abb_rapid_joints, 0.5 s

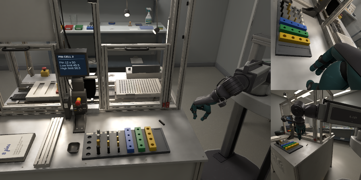R joints -16 100 20 -36 -91 75, 588 46 1082, 0 0 -100, 46 -89 0, 20, tips 16 30 122, 24 65 123, 6 65 123, -9 32 79, -18 33 70. Torso joints 697. Base. Camera 1325 624 1718, -47 -74 -49, -85 52 2
MoveAbsJ [-16.0,99.8,19.8,-36.2,-91.1,75.1], vmax, fine, tool0;
g_MoveTo 19.5;
Set_thumb [15.5,30.3,121.5];
Set_index [23.6,64.6,123.2];
Set_middle [6.2,65.0,122.6];
Set_ring [-9.0,31.6,78.7];
Set_little [-18.0,32.7,70.2];
Set_torso [697.2];
Set_base [0.0,0.0,0.0];

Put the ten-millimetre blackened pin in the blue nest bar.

g_MoveTo 19.7;
Set_thumb [15.4,30.2,121.5];
Set_index [23.6,64.5,123.3];
Set_middle [6.2,65.5,122.3];
Set_ring [-9.2,30.9,78.2];
Set_little [-17.6,32.8,70.6];
Set_base [76.4,75.5,-5.1];
